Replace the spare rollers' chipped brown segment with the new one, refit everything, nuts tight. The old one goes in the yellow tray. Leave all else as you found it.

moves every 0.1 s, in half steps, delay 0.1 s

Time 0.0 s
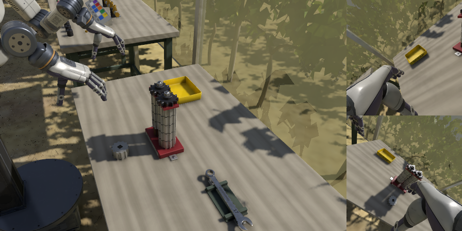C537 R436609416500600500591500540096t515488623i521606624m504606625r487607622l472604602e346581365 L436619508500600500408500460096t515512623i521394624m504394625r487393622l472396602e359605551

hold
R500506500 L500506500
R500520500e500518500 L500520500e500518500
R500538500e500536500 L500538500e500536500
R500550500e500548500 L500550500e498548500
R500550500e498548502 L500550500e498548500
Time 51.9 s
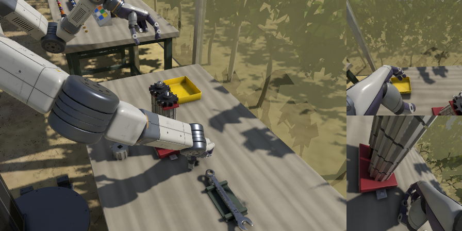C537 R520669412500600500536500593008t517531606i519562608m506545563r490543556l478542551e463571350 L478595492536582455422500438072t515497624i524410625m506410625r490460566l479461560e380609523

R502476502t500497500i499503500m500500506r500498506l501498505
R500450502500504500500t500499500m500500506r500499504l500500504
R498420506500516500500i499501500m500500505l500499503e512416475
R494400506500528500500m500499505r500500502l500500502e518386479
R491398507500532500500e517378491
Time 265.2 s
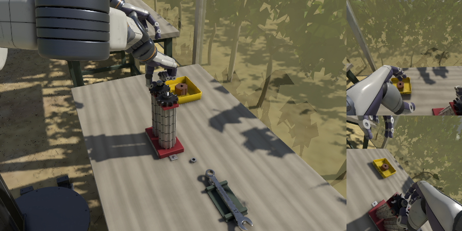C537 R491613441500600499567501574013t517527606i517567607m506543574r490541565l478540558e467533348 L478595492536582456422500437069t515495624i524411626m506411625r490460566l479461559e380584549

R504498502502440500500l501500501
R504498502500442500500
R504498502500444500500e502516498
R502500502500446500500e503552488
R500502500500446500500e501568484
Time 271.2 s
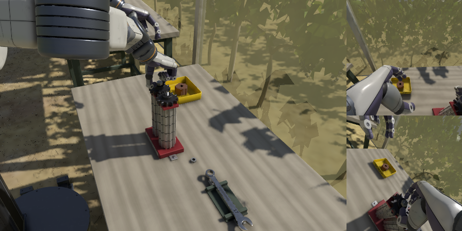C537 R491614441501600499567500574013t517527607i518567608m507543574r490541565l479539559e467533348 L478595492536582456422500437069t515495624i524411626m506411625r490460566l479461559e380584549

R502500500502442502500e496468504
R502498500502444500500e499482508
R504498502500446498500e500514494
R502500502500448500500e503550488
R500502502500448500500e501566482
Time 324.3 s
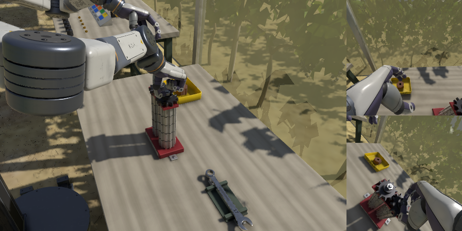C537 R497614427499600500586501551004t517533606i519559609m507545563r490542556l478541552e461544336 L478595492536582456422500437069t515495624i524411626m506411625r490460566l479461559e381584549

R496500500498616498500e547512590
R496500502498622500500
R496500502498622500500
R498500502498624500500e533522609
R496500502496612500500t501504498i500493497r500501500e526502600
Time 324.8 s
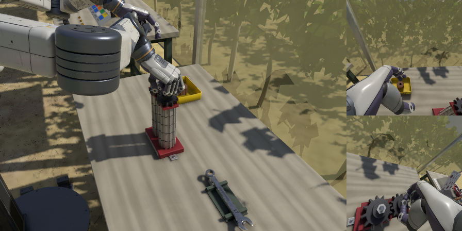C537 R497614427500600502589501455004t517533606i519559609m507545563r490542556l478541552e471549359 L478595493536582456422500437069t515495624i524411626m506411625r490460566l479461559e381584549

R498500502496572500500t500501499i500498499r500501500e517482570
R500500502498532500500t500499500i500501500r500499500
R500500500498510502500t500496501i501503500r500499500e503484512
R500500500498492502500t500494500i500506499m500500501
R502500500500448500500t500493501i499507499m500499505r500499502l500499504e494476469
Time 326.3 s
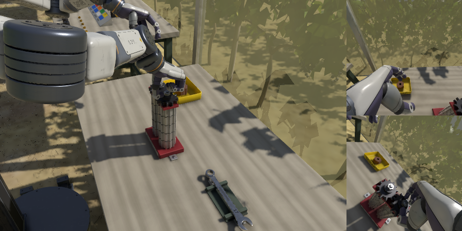C537 R497614427499600499567501574013t517527606i517568608m506543574r490540564l479539559e459538334 L478595493536582456422500437069t515495624i524411626m506411625r490460566l479461559e380584549

R504500500502436500500
R504500502500436498500
R502500502500434498500e507524509
R500500502500434500500e509546509
R500500502502428500500e511562517 Le500502500
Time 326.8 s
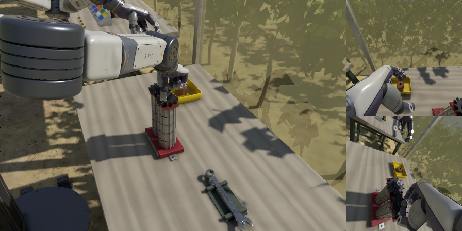C537 R498614428500600499524501597012t517527606i517567608m506543574r490540566l478539559e460539334 L478595493536582456422500437069t515495624i524411626m506411625r490460566l479461559e381584549

R500500502502412500500e521564538
R498500504500394500500
R498502504500382500500
R498500504500378500500
R498500502500378500500e541504610
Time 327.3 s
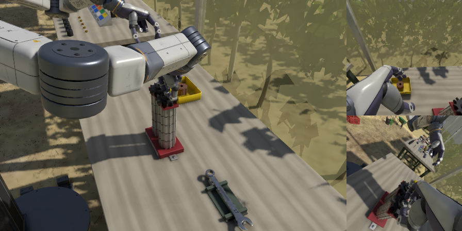C537 R497614428500600500439500579012t517527606i517567608m506543574r490540566l478539559e468553350 L478595492536582456422500437069t515495624i524411626m506411625r490460566l479461559e380584549

R498500502498378500500t501504500i501495500e535488613
R498498500498376498500
R498498500498384498500i500495500e520484598
R498500500498424500500t500498500i500495500
Ri500495500
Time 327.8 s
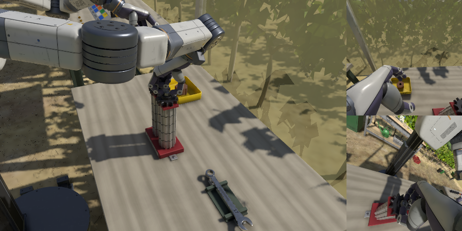C537 R496614429499600502400500499008t518530606i518562608m506543574r490540566l478539559e473551371 L478595493536582456422500437069t515495624i524411626m506411625r490460566l479461559e380584549

Ri501495500
R502500496498498498500t500501500i500499499
Rt500505498i501497497m500500498r500500498l501501499
Rt500508497i501494496m501500497r500500497l501501497
Ri501493496
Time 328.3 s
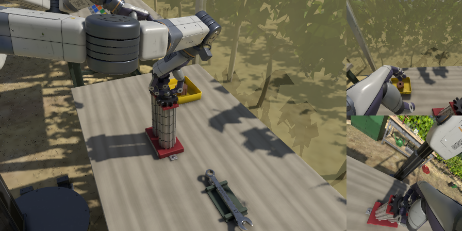C537 R496614428500600500401500484006t518530606i518560608m506543573r490540565l479539559e473550374 L478595492536582456422500437069t515495624i524411626m506411625r490460566l479461559e380584549

R502500500500526500500t500507498i501491496m500500497r500500497l501500497
R502500500500570500500m500500497r500500497l500500498
R504500500500606500500m500500497l500500498e486508419
R504500498500620500500t500506497m500500497r500500497l500500498
R504500498500624500500e471496391
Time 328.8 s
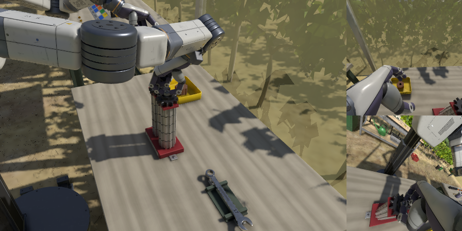C537 R497614429500600500403500523004t518532606i518560608m506543569r490540561l479539555e472552366 L478595493536582456422500437069t515495624i524411626m506411625r490460566l479461559e380584549

R502500496500624500500m500500497r500501497l500501498
R502502496500622500500e456484394
R500502496500618498500m500500497l500501498
R500500496500608498500e464458429
R500500496502590500500m500501498r500501499l500501499e475444456 Le500500500
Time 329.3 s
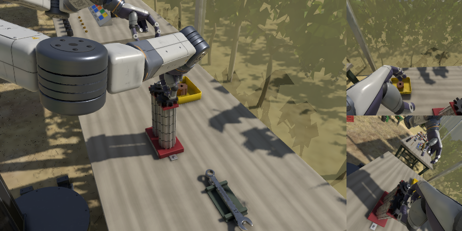C537 R498614428500600499471501596004t518532606i518560608m507543565r490541557l478540552e464549341 L478595493536582456422500437069t515495624i524411626m506411625r490460566l479461559e380584549

R498502498502574500500e484442475
R498502498500566500500
R498502498500564500500i502491495m500501499r499501499
R496502498500564500500
R496502498500564500500
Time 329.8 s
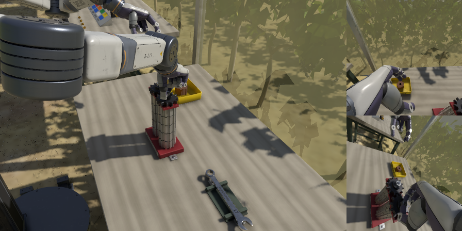C537 R498614428500600500542500591005t518532606i518560609m506545563r490542556l478541551e459538334 L478595493536582456422500437069t515495624i524411626m506411625r490460566l479461559e380584549

R496502498498566500500
R496502498498574500500e511506515
R496502500498584500500
R496502500498596498500
R496502500498608500500e539514567
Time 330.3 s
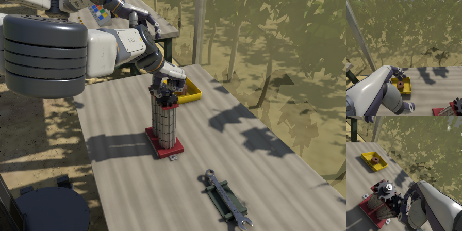C537 R498614427499600500584501555005t518532606i518560609m506545562r489542556l478541551e461539336 L478595493536582456422500437069t515495624i524411626m506411625r490460566l479461559e380584549

R496502500498618500500
R496500502498622500500e546508608
R496500502498624500500
R496500502498622500500
R496500502498606500500e521524588
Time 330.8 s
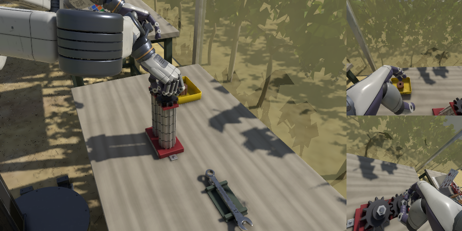C537 R497614427500600501587501451005t518532606i518560609m506545562r489542556l478541551e472544361 L478595493536582456422500437069t515495624i524411626m506411625r490460566l479461559e381584549

R498500502496562502500
R498500502498524502500
hold
hold
Rt500504499i501492496r500501500
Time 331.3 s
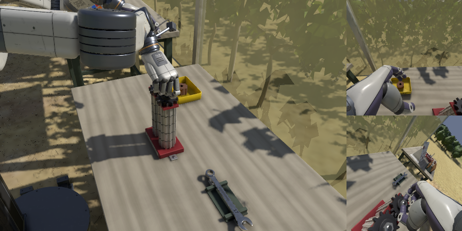C537 R496614427500600500563500422005t518532606i518560608m506545562r489542556l478541551e473545367 L478595493536582456422500437069t515495624i524411626m506411625r490460566l479461559e381584549

Rt500502499i501496498
Rt500499500i500501500r500499500
Rt500497500i500503500r500499500
Rt500495500i500505500
Rt499493500i499507499m500499504r500500503l500499501
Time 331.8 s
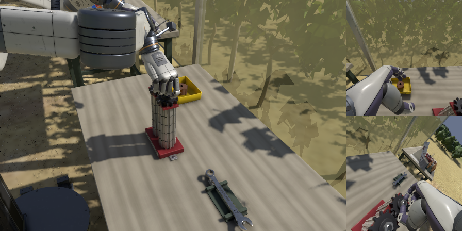C537 R496614427500600500563500422008t518530606i518562609m506545562r490542556l478541551e473545368 L478595493536582456422500437069t515495624i524411626m506411625r490460566l479461559e381584549

Rt499497500i498507499m500498507r500499504l501498505
Ri499504499m500499509r500497505l500499504
Ri499500500m500499507r500499506
Ri500498500m500500505l500500502
Rr500501503
